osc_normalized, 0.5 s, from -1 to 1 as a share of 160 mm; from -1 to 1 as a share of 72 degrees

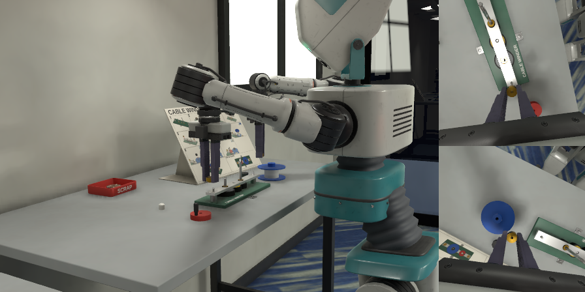R 483 -201 99, 0 -1 -100, -35 94 -1, 24. L 435 160 85, 0 1 -100, -100 9 0, 24. Base. Camera -409 1271 394, 58 -80 -15, -81 -59 -2

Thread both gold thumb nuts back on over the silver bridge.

[-0.155, 0.530, -0.127, -0.002, -0.004, 0.201, 1.00, -0.016, -0.041, -0.080, 0.006, 0.000, -0.016, 0.99, 0.000, 0.000, 0.000]
